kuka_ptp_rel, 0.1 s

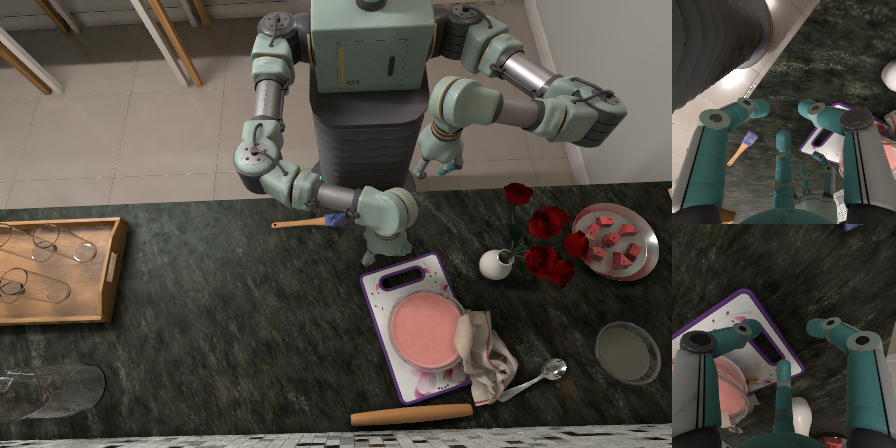R joints 95 8 -89 80 -123 113 78, 524 14 1015, 0 -1 -100, -72 69 0, 55, tips 0 -35 146, 31 18 147, -31 18 147. L joints 102 35 -74 127 -114 128 120, 355 135 1108, 0 0 -100, 34 94 0, 35, tips 0 26 147, 22 -13 146, -22 -13 146. Torso joints 384. Base. Camera 793 -67 1899, -36 -3 -93, 2 100 -4

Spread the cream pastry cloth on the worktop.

R: PTP_REL {A1 0.02, A2 -0.68, A3 -0.14, A4 -1.08, A5 0.11, A6 -0.06, A7 -0.48}
R: GRIP(55.3)
L: GRIP(35.6)
